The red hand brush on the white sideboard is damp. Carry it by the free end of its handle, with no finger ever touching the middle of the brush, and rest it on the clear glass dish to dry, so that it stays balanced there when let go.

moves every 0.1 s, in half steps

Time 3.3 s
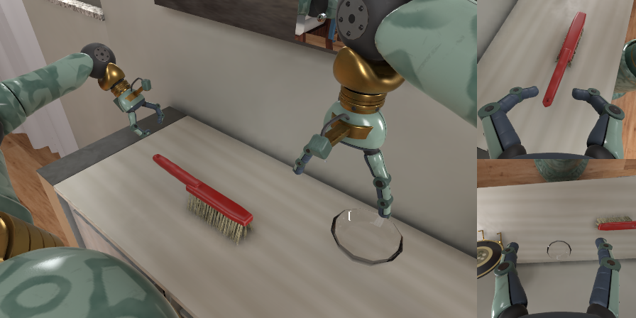C538 R527561315500600500424500565083t500450596i500549597e553533259 L459601399561574473460500409030t500520583i500479584e400572355

L501542507492530485500t500496499i500511497
L502542506492530485500t500504501i500497501
L504538502492530485500
L503530497494524487500
L502522496495518491500
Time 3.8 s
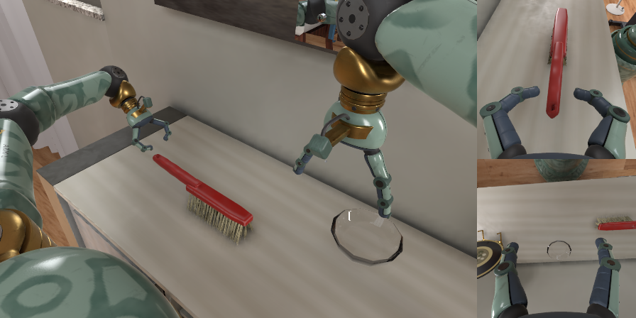C538 R527561315500600500424500565083t500451596i500549597e553533259 L459611401560564452438500422034t500523584i500478584e410575362

L502512496
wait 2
L500496497500500500500
hold
L502500496
L506510492496500495500
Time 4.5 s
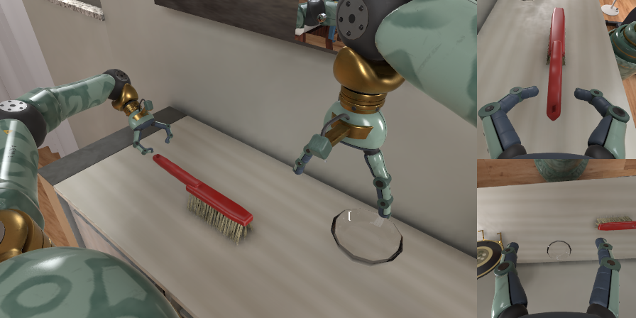C538 R527561315500600500424500565083t500451596i500549597e553533259 L460612400560563450436500423035t500523584i500477584e413576363

L514520488492500491500t500499500i500501500
L518530487491500489500
L519536486489500488500e515532505
L517532485t500496499i500505499e511532506
L512528487t500499500i500500501e507524505
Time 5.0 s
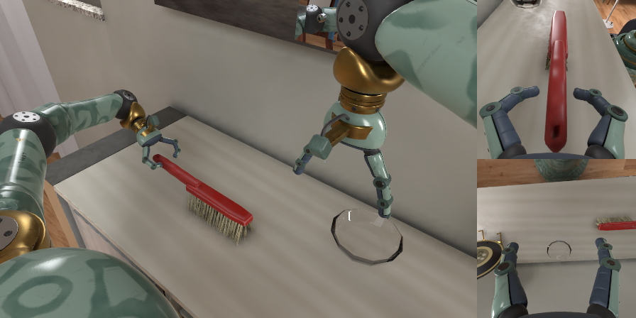C538 R527561315500600500424500565083t500451596i500549597e553533259 L464621398565553445436499424032t500522584i500479584e414582363

L508520491t500496499i500507498e506518500
L505514493t500501501i500500501
L503506495t500497500i500507498
Lt500501501i500498501
hold
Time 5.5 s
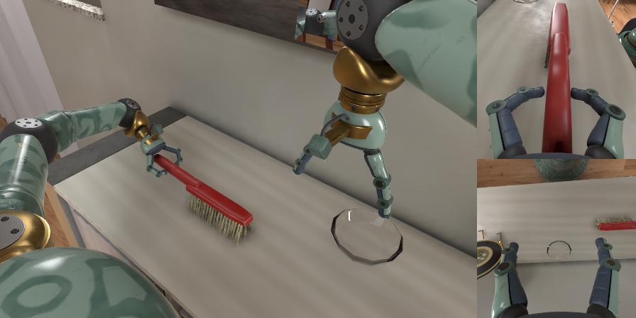C538 R527561315500600500424500565083t500451596i500549597e553533259 L465624396565553445436500423024t500519584i500484584e414584363

Lt500496500i500504501
Lt500495500i500504501
Lt500495500i500505500
Lt500496500i500505500
Lt500499498i500505497
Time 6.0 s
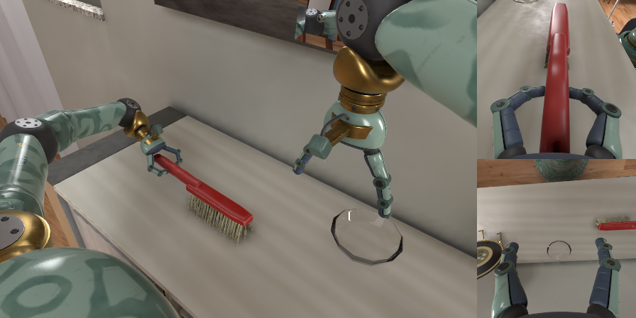C538 R527561315500600500424500565083t500450596i500549597e553533259 L465624396565553445436500423019t500515585i500486585e414584363

Lt500493495i500514491
L500498497t500487491i500521484
Lt500486491i500521484
L500498497499500498500t500484491i500522484
L500494497498500494500t500484490
L500490497495500491500i500522483
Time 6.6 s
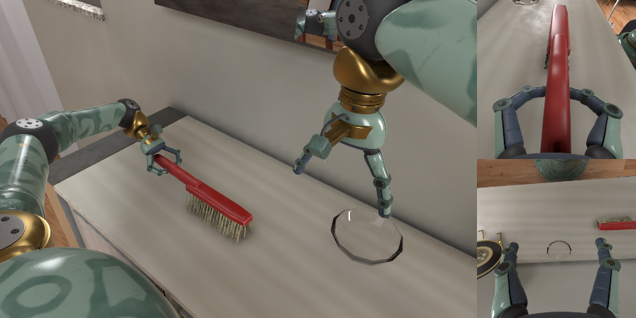C538 R527561315500600500424500565083t500451596i500549597e553533259 L465624397566551445436500423018t500515584i500487585e415584363

L500482497495500494500i500523482
L500474497496502495500
L499466496e500504500
L500462497e496504495
L500462497499498498500
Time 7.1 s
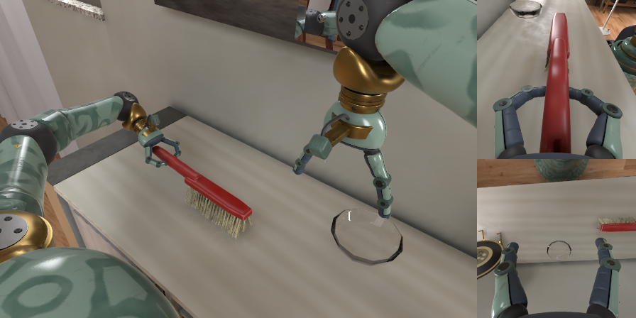C538 R527561315500600500424500565083t500450596i500549597e553533259 L465617397567548443435500424017t500515585i500487585e414584363

L502466496
L500480497
hold
L500496497
hold
hold
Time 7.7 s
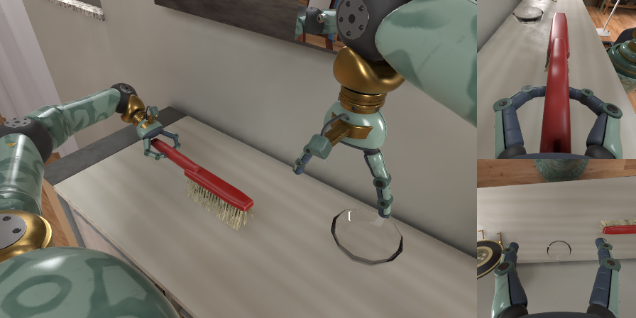C538 R527561315500600500424500565083t500450596i500549597e553533259 L465613397567547443436500424017t500515585i500487585e413583363

L499496496497500497500
L509492492
L528484489
L546476483499498498500
L564474479499496498500
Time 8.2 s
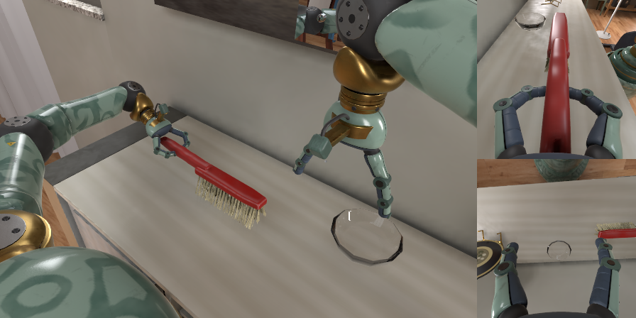C538 R527561315500600500424500565083t500451596i500549597e553533259 L473610394568546443436500423017t500515585i500487585e413583363

L578476474499494498500
L590480469500494497500
L597484468500494497500e535496512
L598486467499492498500e543500515
L597490468499492498500e546510513
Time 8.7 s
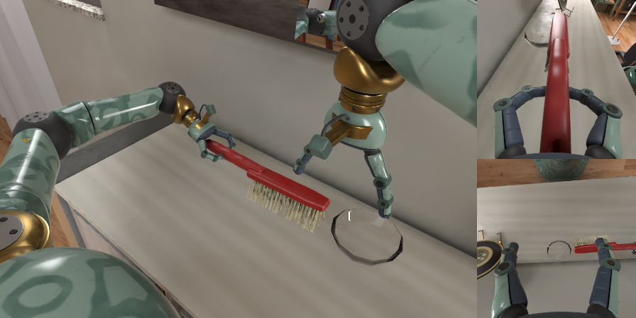C538 R527561315500600500424500565083t500450596i500549597e553533259 L499606386572546448441500419017t500515585i500487585e420582365

L597496468499494498500
L597498468499494498500
L597500468500492497500
L588504470499494496500
L578508474497494497500
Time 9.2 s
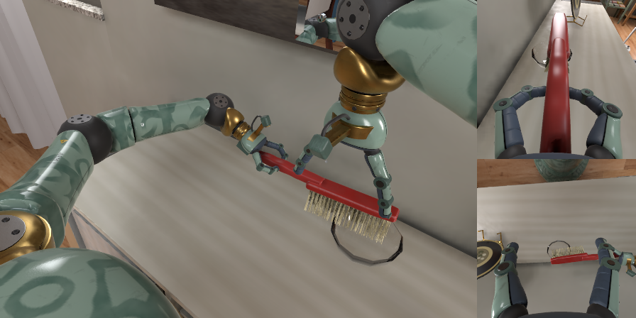C538 R527561315500600500424500565083t500451596i500549597e553533259 L525607379575545452446500416017t500515585i500487585e436585368

L564510479
L545512484
L526508487
L510500494
hold
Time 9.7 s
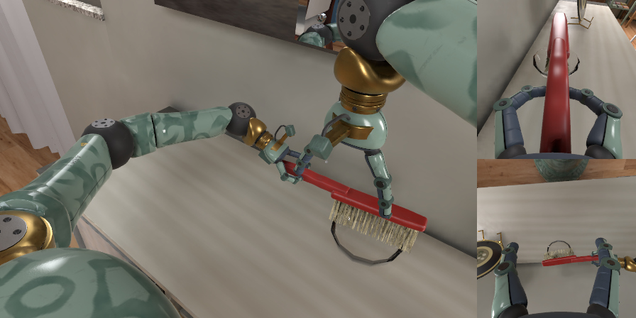C538 R527561315500600500424500565083t500451596i500549597e553533259 L534610376576545453447500415017t500515585i500487585e445587368

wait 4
L497496497
hold
L497496497
hold
hold
L499506498502498499500
L499514498
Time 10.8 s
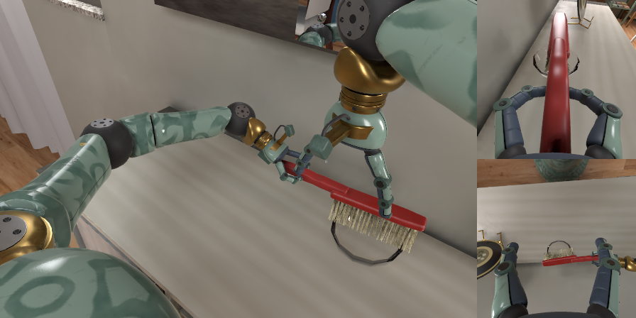C538 R527561315500600500424500565083t500450596i500549597e553533259 L534610376576546454448500415017t500515585i500487585e444587368

L499516498502498499500
L500516500
L499512498
L500508497
hold
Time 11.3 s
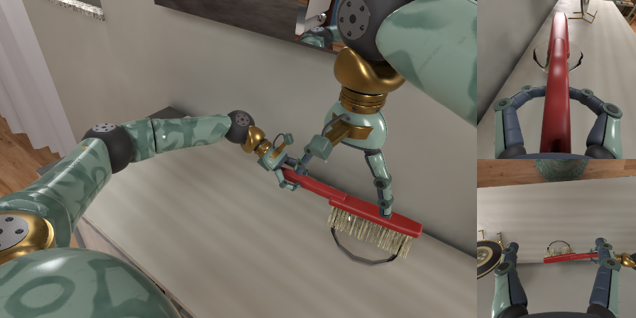C538 R527561315500600500424500565083t500451596i500549597e553533259 L534615376576546455449501414017t500515585i500487585e444589368

hold
hold
L497498497500500500500t500491495i500514492
Lt500500501i500501500
Lt500502500i500498500
Lt500504500i500496500
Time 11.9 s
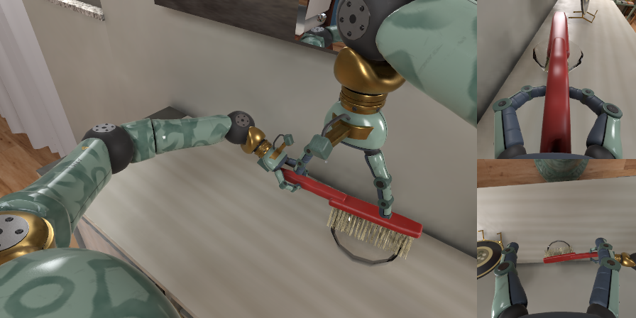C538 R527561315500600500424500565083t500451596i500549597e553533259 L534615376576547455449501414020t500516585i500486586e444589368

Lt500507499i500492499
hold
Lt500503499i500496499
Li500499500
Lt500499500
hold
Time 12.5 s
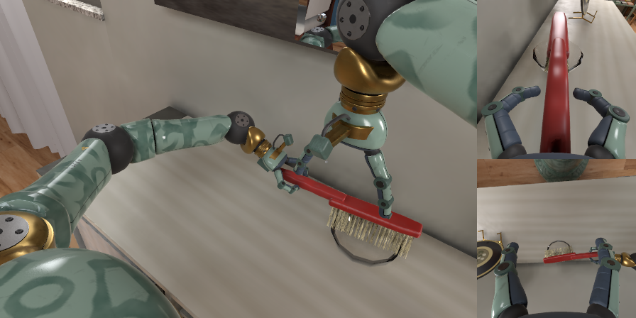C538 R527561315500600500424500565083t500451596i500549597e553533259 L534615376576546455449501414032t500522584i500479585e444589368

L496488501t500501500i500498500
L488472505
L474454513t500506501i500494500
L459440523
L447434531t500508501i500493502e470466502
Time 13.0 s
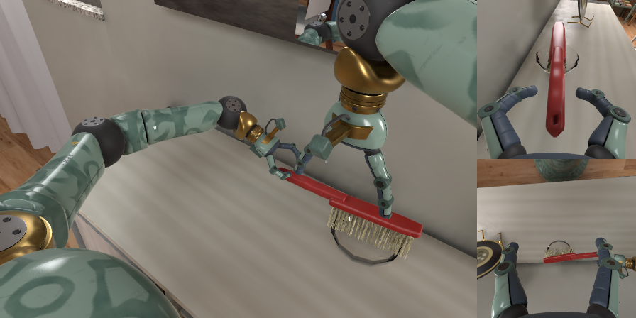C538 R527561315500600500424500565083t500451596i500549597e553533259 L529606380576546455449501414040t500526585i500475585e440585368

L441436533t500505501
L444444533t500505502i500493503
L453456528t500504503
L469470516
L486486505t500501501i500499501
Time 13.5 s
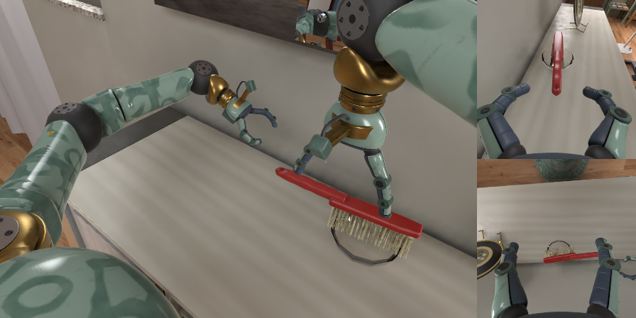C538 R527561315500600500424500565083t500451596i500549597e553533259 L515593388576546455449501414056t500534588i500467588e433579368

hold
hold
L500498497
hold
hold
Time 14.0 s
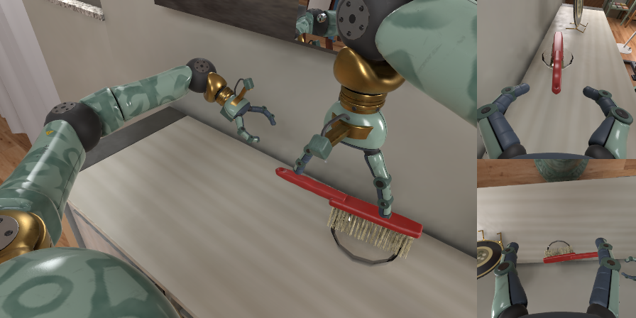C538 R527561315500600500424500565083t500450596i500549597e553533259 L515592388576546455449501414056t500534588i500467589e432579368

hold
hold
hold
hold
hold
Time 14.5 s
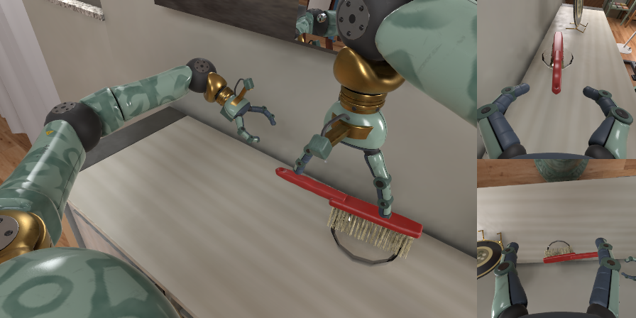C538 R527561315500600500424500565083t500451596i500549597e553533259 L515593388576546455449501414056t500534588i500467589e433579368

done
